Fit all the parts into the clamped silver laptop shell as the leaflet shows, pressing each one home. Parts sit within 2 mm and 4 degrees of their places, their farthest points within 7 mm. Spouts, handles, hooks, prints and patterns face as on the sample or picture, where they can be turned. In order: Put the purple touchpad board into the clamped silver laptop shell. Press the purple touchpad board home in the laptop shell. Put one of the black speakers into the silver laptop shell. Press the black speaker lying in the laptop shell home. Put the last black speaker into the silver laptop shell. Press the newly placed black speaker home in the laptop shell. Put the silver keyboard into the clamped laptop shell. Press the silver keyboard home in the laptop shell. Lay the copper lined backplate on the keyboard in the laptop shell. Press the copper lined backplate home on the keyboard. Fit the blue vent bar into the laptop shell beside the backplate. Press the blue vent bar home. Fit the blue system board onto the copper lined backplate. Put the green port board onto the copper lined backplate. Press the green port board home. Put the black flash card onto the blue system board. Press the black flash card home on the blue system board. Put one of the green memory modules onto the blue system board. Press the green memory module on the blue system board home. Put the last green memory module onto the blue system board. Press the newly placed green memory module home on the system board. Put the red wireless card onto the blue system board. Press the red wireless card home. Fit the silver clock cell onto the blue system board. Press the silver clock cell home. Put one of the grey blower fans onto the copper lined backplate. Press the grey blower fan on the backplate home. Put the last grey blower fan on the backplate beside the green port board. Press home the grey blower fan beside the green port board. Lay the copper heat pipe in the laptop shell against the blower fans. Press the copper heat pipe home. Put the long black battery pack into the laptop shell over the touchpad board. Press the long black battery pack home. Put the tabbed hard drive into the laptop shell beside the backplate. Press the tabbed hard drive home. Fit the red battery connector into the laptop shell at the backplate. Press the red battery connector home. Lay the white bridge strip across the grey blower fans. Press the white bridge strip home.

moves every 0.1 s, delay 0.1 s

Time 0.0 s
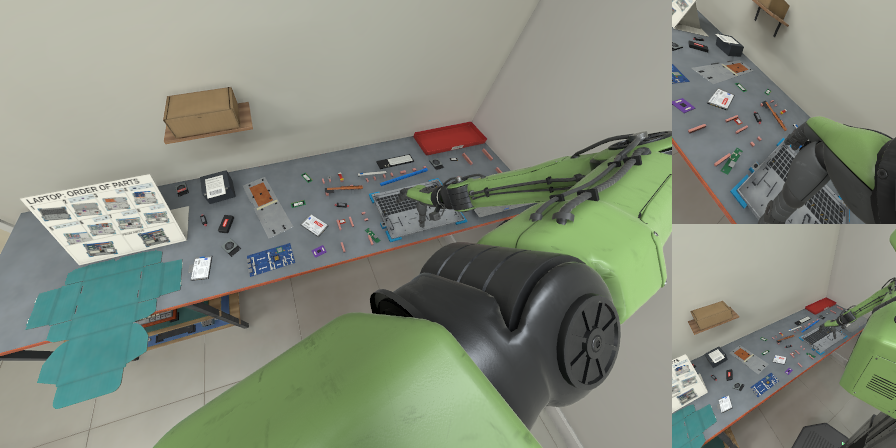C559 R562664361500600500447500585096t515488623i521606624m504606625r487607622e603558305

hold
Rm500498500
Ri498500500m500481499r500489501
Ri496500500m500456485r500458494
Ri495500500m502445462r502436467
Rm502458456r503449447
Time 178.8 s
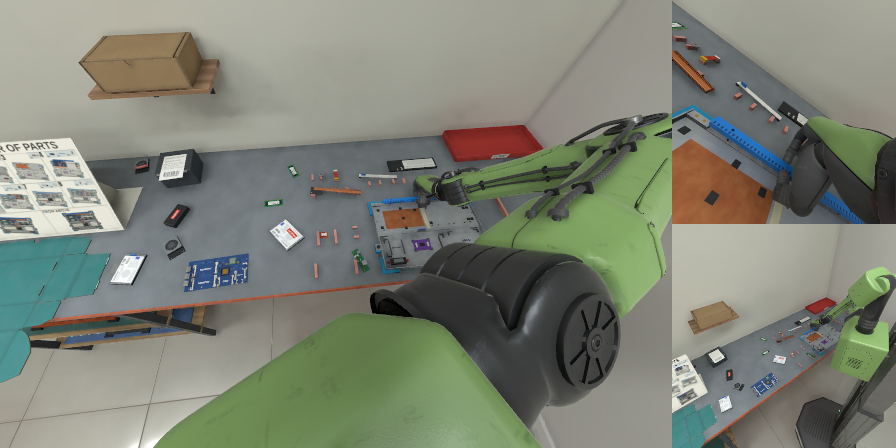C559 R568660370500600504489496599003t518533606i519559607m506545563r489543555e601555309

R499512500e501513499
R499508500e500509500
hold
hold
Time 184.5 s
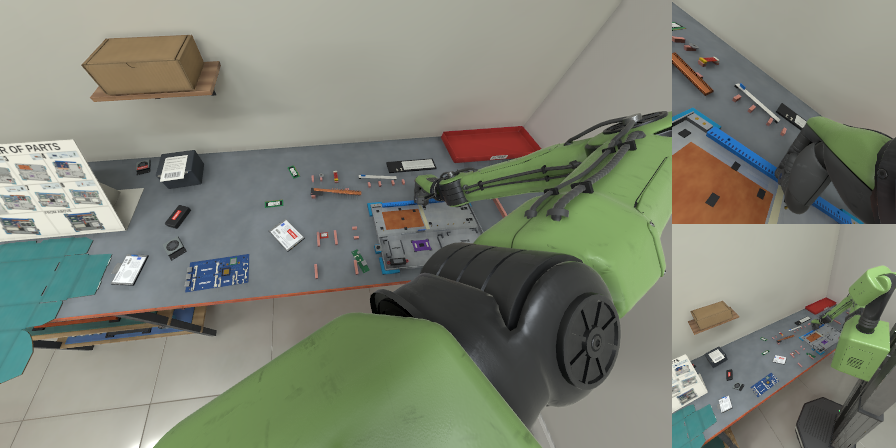C559 R568658371501600506490494599000t521543580i518543623m506543574r490540566e600554311

hold
R501508496i498509503
R500508495i498510504
Ri498512504
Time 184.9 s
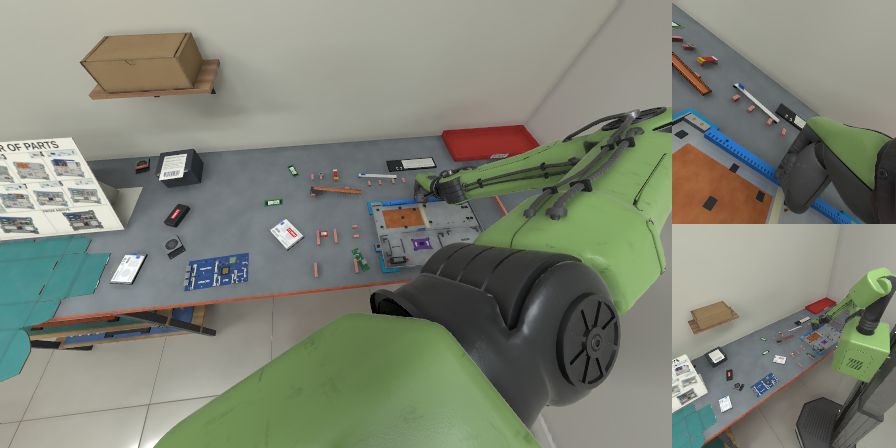C559 R567658372502600506490494599000t521543580i518541622m506543574r490540566e600554312

R500505495i498513504e504502494
R500497495i498511504e504495494
R500488495i498511504e504486495
R502478498i498509503e502480497
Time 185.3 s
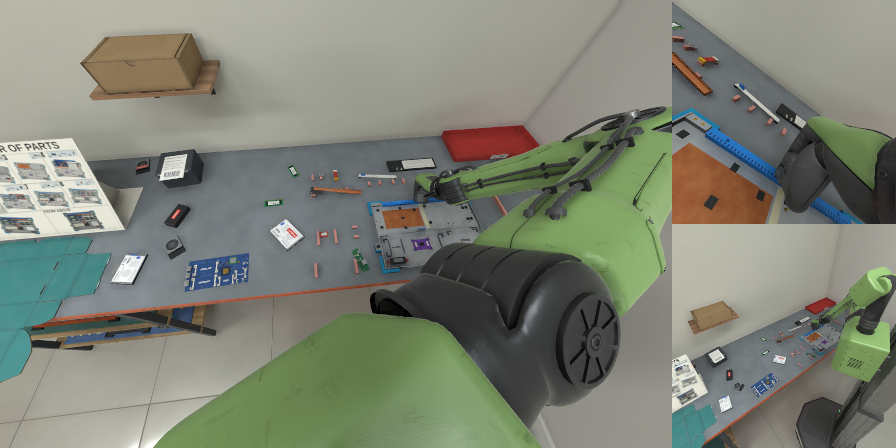C559 R567659370501600505489495599000t521544580i517549625m506543574r490540566e600553310

R501474498i500499500e501477499
R501477498i501497499e501479498
R500487499i501496499e501488498
hold
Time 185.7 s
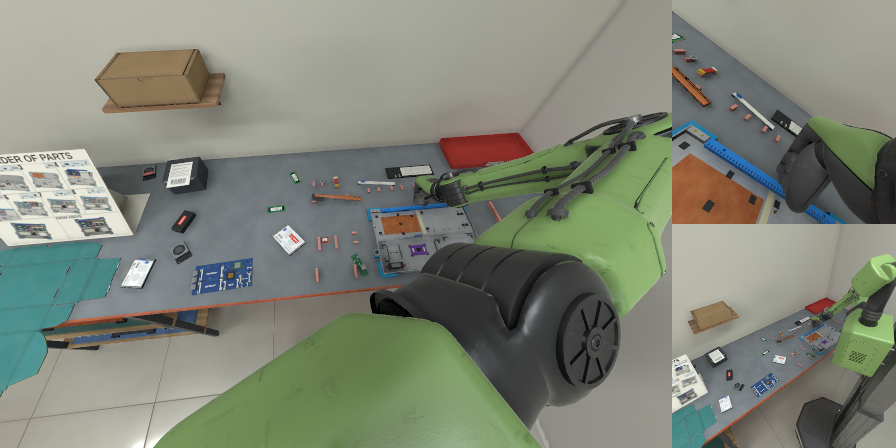C559 R568659370501600505489495599000t521544580i517550625m506543574r490540566e601555309

hold
R500500500
Rt499500509i498509502
Rt497490531i497529504
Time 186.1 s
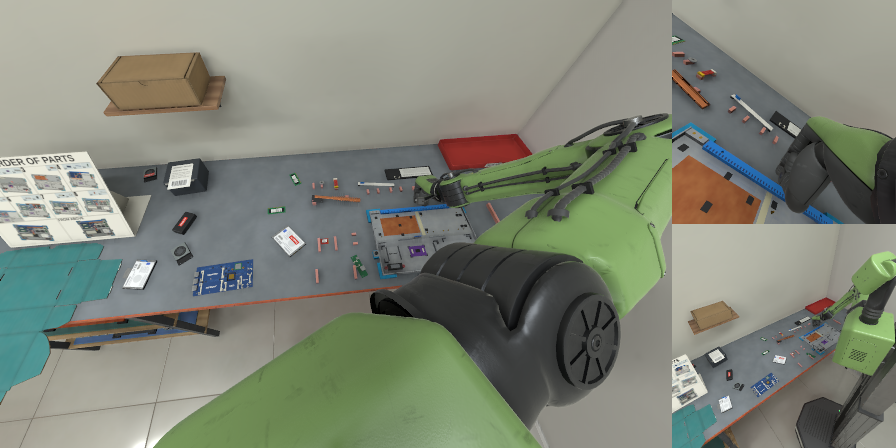C559 R568660370501600505490495599000t521544581i517549625m506543574r490540566e601555309

Rt495464543i498542503
Rt495446532i499549497
Rt497458514
Rt499475500
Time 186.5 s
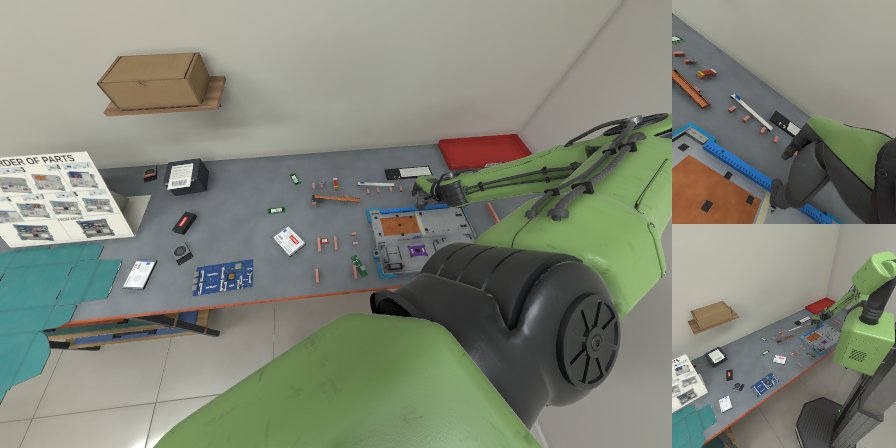C559 R568660370501600505490495599050t516504625i515594627m506543574r490540566e601555309

Rt499490498
hold
Rt500498499
B500500501
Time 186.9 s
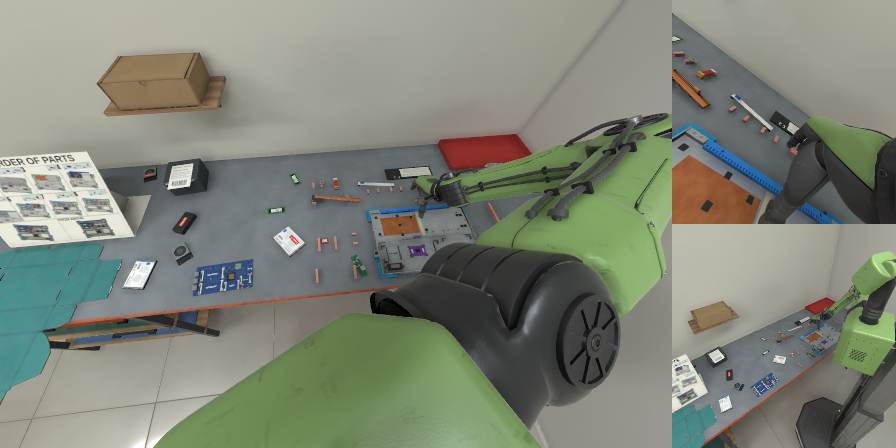C559 R568660370501600505490495599070t515489623i515604624m506543574r490540566e601555309

B498500508
B496500521
R499499500 B494500536
B492500550
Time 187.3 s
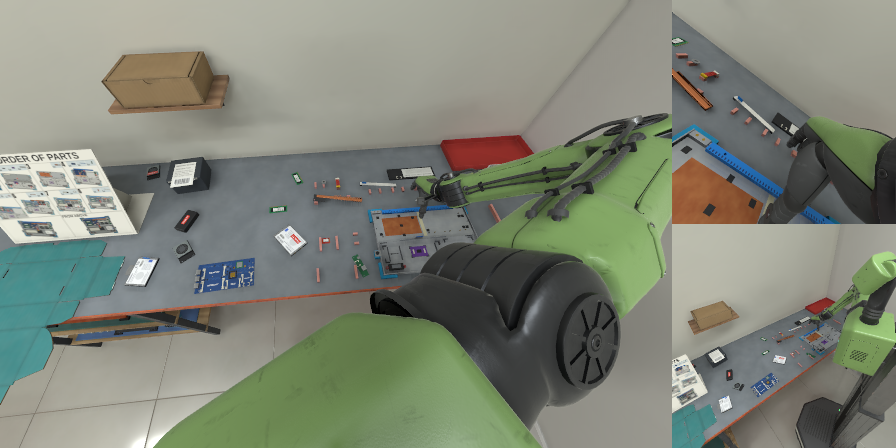C559 R568660370501600505490495599071t515488623i515604624m506543574r490540566e600555310

R498499500 B489499560
B487499569
R499499499500499500500 B486499575
B486499579
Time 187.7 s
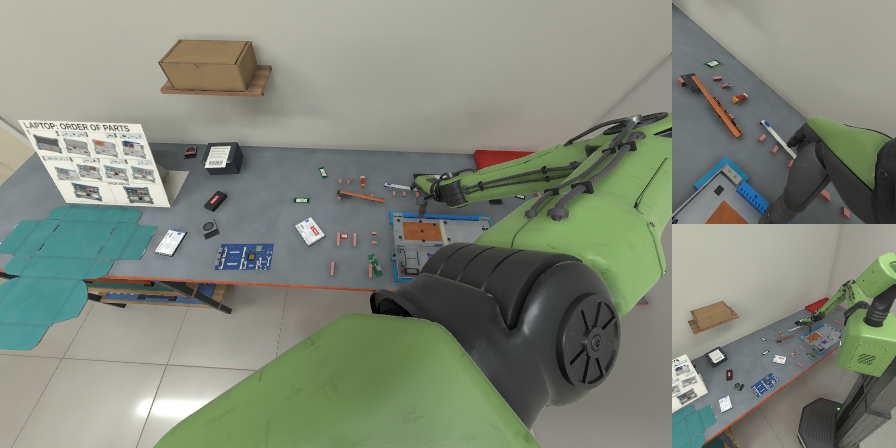C559 R567659370501600505489495599071t515488623i515604624m506543574r490540566e599555311

B486499580
B486499577
B487499572
B488499565
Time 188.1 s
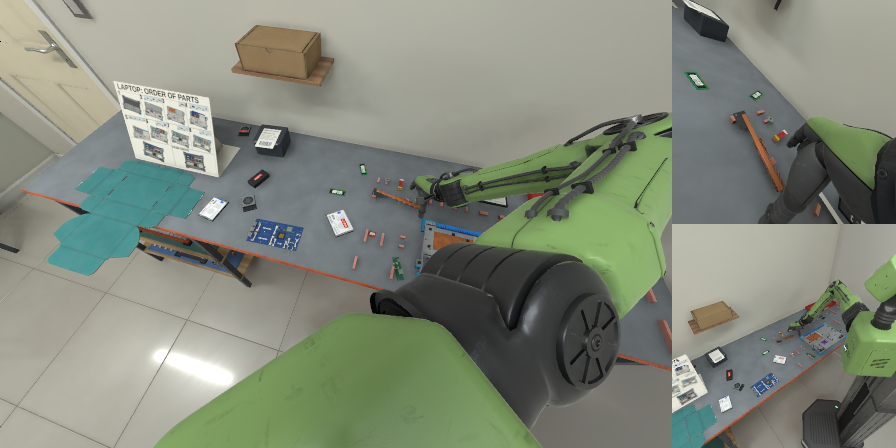C559 R567659370501600505489495599071t515488623i515604624m506543574r490540566e599555311

B490499555
B492500542
R501500500 B495500529
B498500515
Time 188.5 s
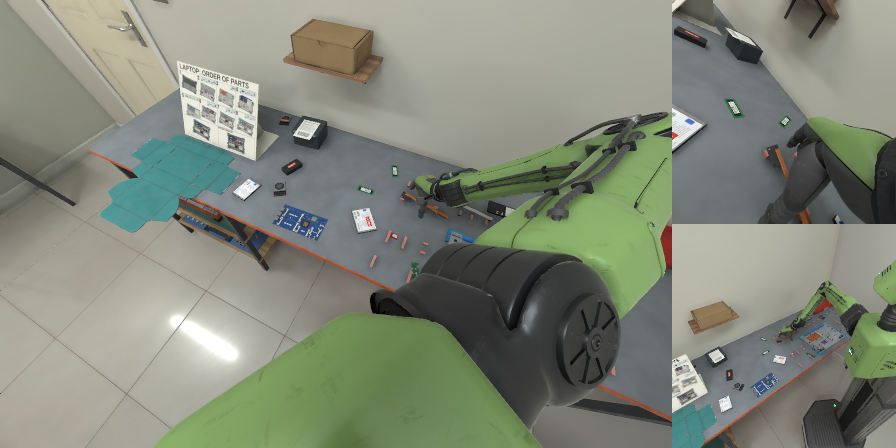C559 R567659370501600505489495599071t515488623i515604624m506543574r490540566e600555310

R502500500500501500500 B499500509
B500500515
R500500500500500500500 B500500529
R498499500 B500500545
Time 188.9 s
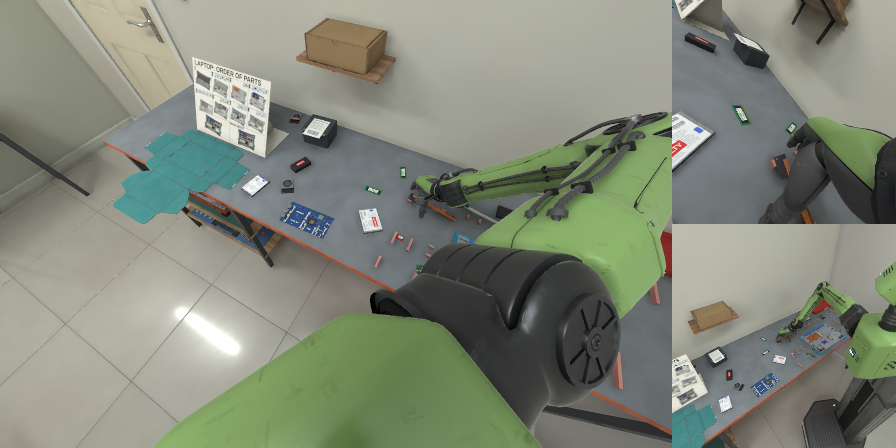C559 R568659370502600505490495599071t515488623i515604624m506543574r490540566e601555310

B500500557
B500500567
B500500574
R499499499 B500500578
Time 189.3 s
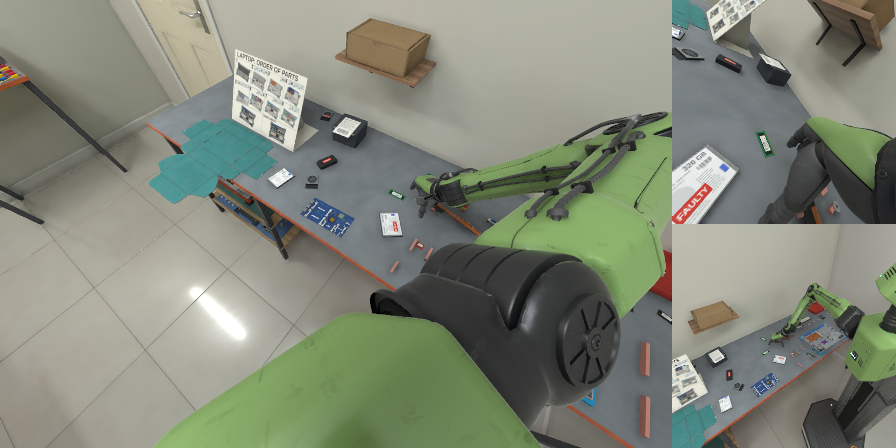C559 R567659370501600505489495599071t515488623i515604624m506543574r490540566e598555312

B500500579
B500500578
B500500573
R500500500 B500500566
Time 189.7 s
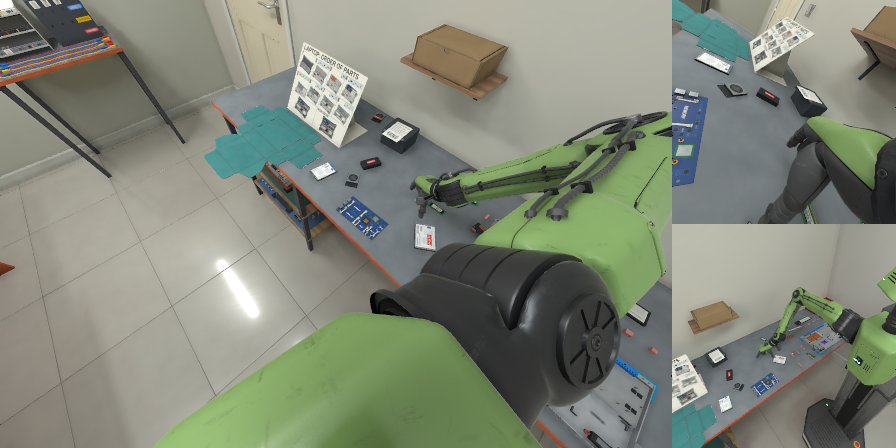C559 R567659369502600505489495599071t515488623i515604624m506543574r490540566e598555312

B500500556
B500500544
R501500500 B500500530
B500500515
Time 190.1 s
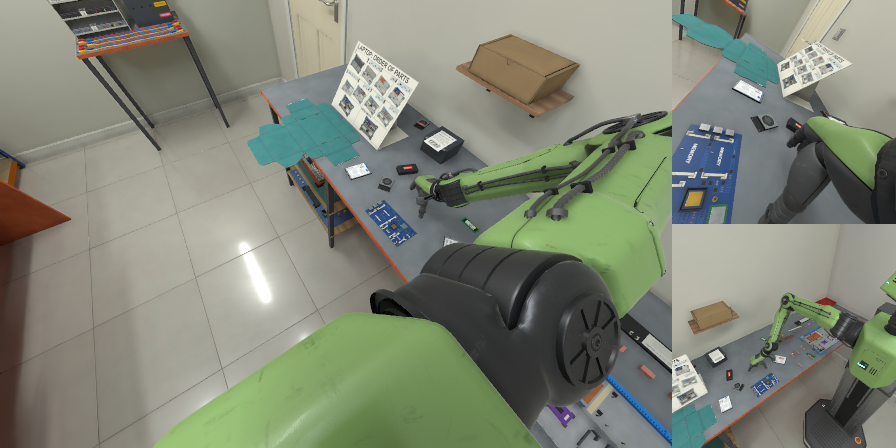C559 R567659370502600505489495599071t515488623i515604624m506543574r490540566e600554310

R502501499
hold
hold
hold
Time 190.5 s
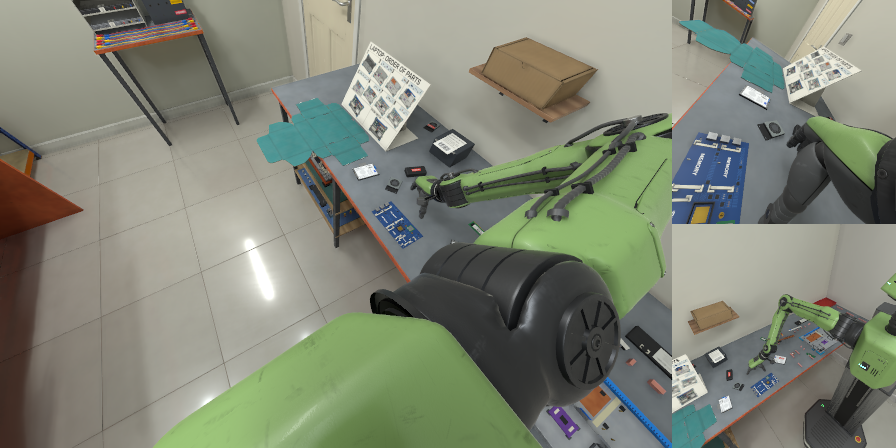C559 R568660370501600505489495599071t515488623i515604624m506543574r490540566e601555309

hold
hold
hold
hold
hold
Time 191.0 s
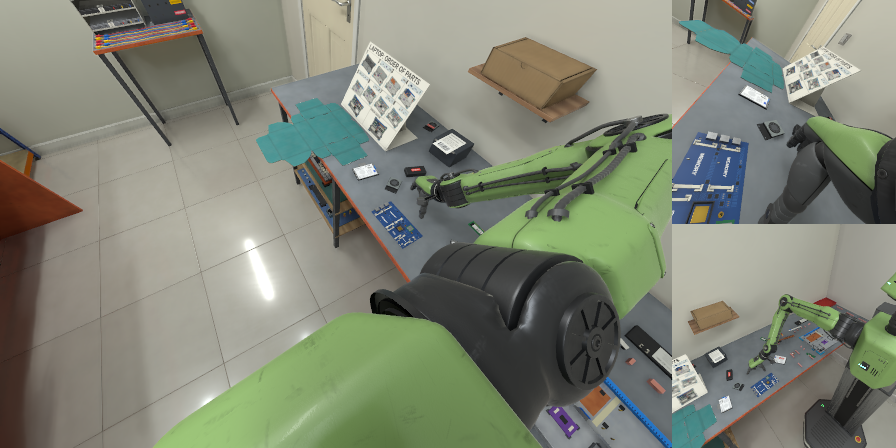C559 R568660369501600505489495599071t515488623i515604624m506543574r490540566e601555309

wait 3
R497502496499497500500t500504501i500498500
R494504491499493500500t500515501i500490501
R490507486498489500500t500517499i500488501
R488508482498486500500t500514495i500491500
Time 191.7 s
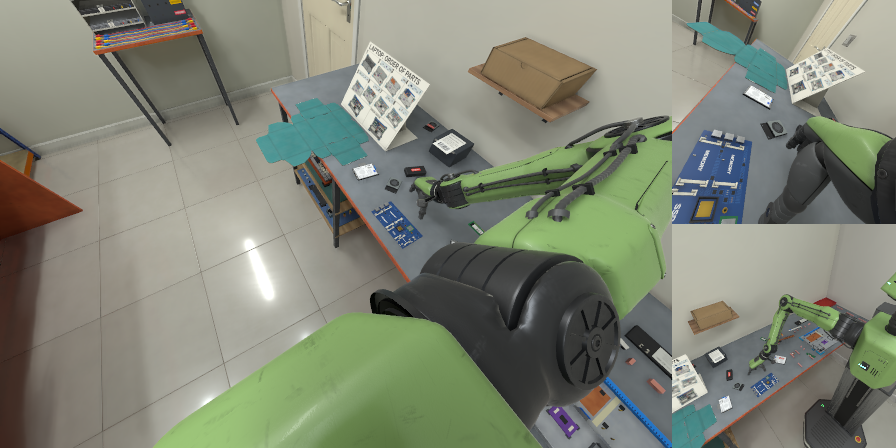C559 R566661367501600504483496598058t515497624i515596626m506543574r490540566e602557307

R486508481498485501500t500512487i500491491
R485507482499485501500t500511485i500490486
R484506483500484501500t500505491i501489483
R484505483501484501500t500504494i500497492
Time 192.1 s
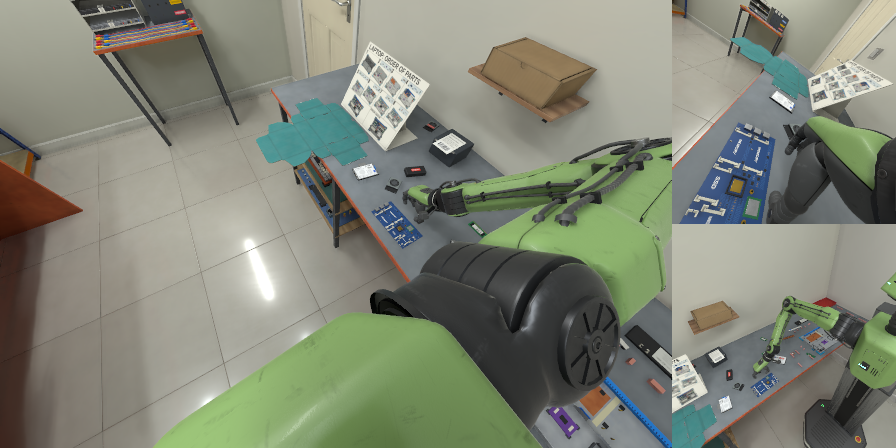C559 R561664361500600502465498594036t516513613i515583618m506543574r490540566e604560303

R487504486501487502500t500501499i500498497
R490503490501491502500t500504499i500498501m500500499r500501499
R494501495501495501500t500501499i500498498m501500500r500501500
Rt500503499i500497499m500500499r500500499
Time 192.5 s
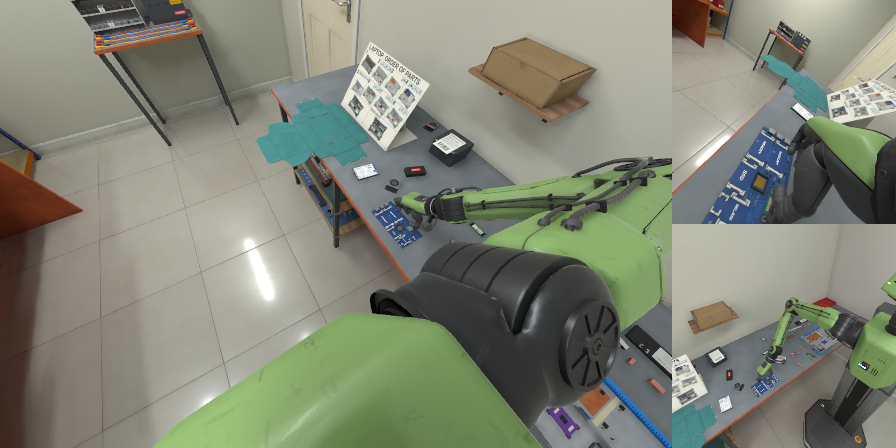C559 R556666355497600503448496585029t516517608i516578610m506543574r490540566e606565298

Rt501506499i501494498m500500497r500500497
Rt500499500i500501499m500500501r500499500
Rt500497500m500500501r500500501
hold
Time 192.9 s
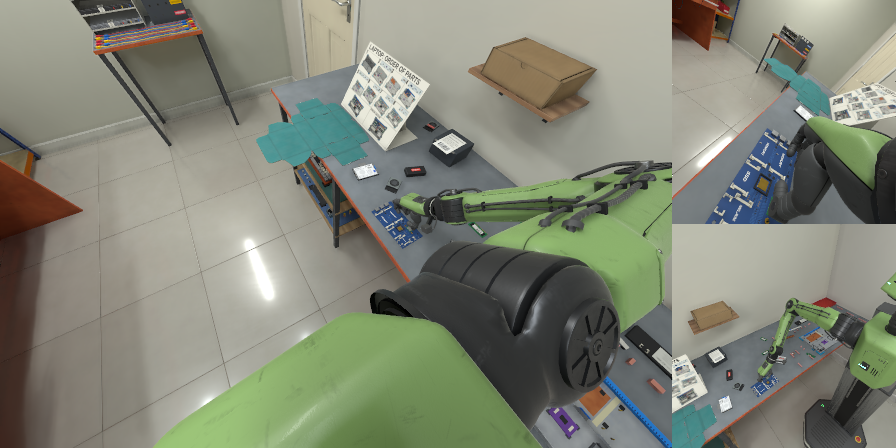C559 R555665354497600504447495585023t516520607i516574608m506543572r490540564e606565298

hold
hold
hold
R500502500
R500509500e500509500
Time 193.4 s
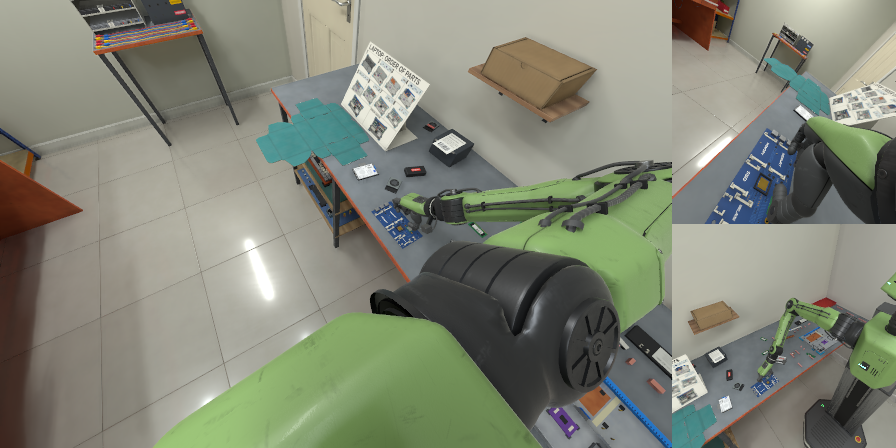C559 R555665355497600504447496585029t516516607i516578608m506543574r490540566e606565298

R500516500e500517500
R500520500e500520500
R499516500e500517500
R499508500e500509500
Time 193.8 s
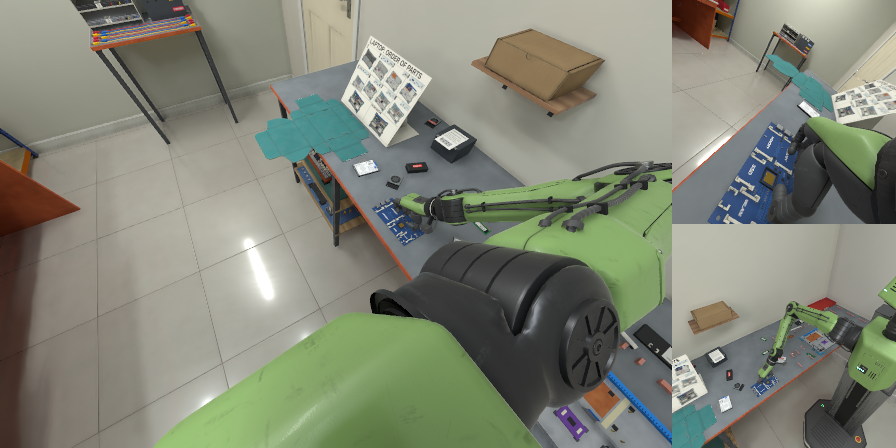C559 R555666354497600504447496585029t516516607i516578608m506543574r490540566e606565298

hold
hold
hold
hold
hold
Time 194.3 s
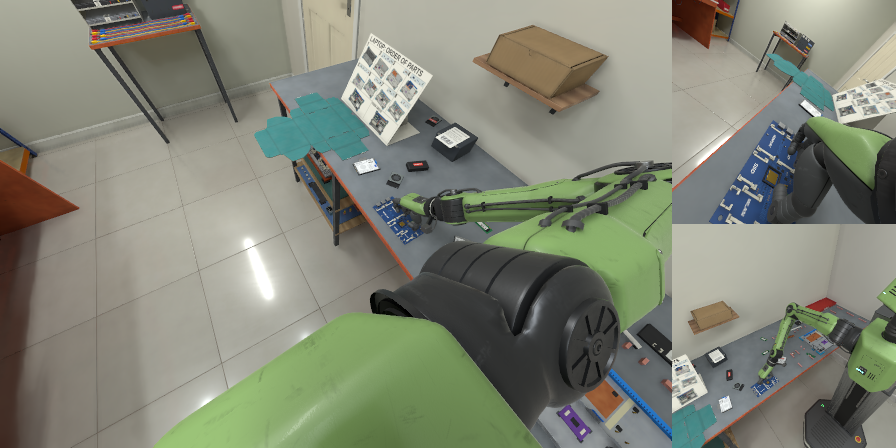C559 R555666354497600504447495585029t516516607i516578608m506543574r490540566e606565298

R498500499
hold
hold
hold
